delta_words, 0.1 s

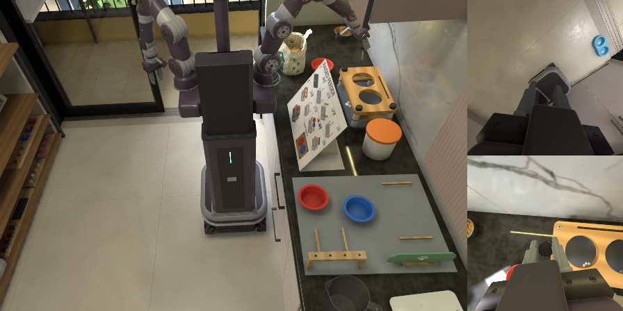R 583 1025 1522, 51 84 16, 30 0 -95, 28. L -448 1209 1543, 0 100 0, 75 0 67, 36. Base. Camera 1260, -3 77 64, 100 4 0

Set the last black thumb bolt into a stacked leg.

R right 28 near 15 cw 2 tipleft 1 close 28 L right 0 tipaway 0 B500500500
